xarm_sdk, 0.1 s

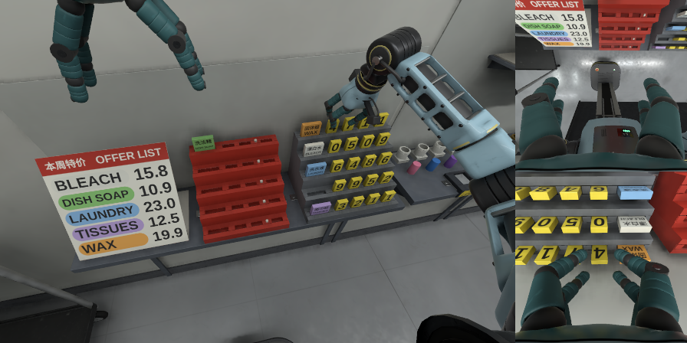R 599 -348 1078, 39 1 -92, -1 100 0, 35, tips 19 -26 131, 19 25 131, -19 26 131, -19 -26 131. L 418 68 1319, 0 0 -100, 0 -100 0, 112, tips 19 66 131, 19 -66 131, -19 -66 131, -19 66 131. Base. Head -11 49. Camera 131 -17 1450, 65 -13 -75, -20 -98 0
right.set_servo_cartesian([599.5, -347.7, 1078.1, 179.7, 22.9, -179.7])
right.set_gripper_position(269)
right.move_thumb(18.6, -26.1, 131.1)
right.move_index(18.6, 25.5, 131.3)
right.move_middle(-18.6, 25.7, 131.3)
right.move_ring(-18.6, -25.6, 131.1)
left.set_servo_cartesian([418.0, 67.6, 1319.4, 180.0, 0.0, 0.1])
left.set_gripper_position(850)
left.move_thumb(18.6, 66.1, 131.0)
left.move_index(18.6, -66.1, 131.0)
left.move_middle(-18.6, -66.1, 131.0)
left.move_ring(-18.6, 66.1, 131.0)
base.move(0.0, 0.0, 0.0)
head.move(-11.5, 48.6)

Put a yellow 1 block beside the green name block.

right.set_servo_cartesian([600.4, -418.3, 1078.7, 180.0, 23.0, -179.8])
right.set_gripper_position(271)
right.move_thumb(18.6, -25.7, 131.4)
right.move_index(18.6, 25.8, 131.5)
right.move_middle(-18.6, 25.5, 130.9)
right.move_ring(-18.6, -25.7, 130.7)
left.set_servo_cartesian([418.1, 67.5, 1319.5, 180.0, 0.0, 0.1])
base.move(0.0, -0.2, 0.0)
head.move(-11.5, 48.5)
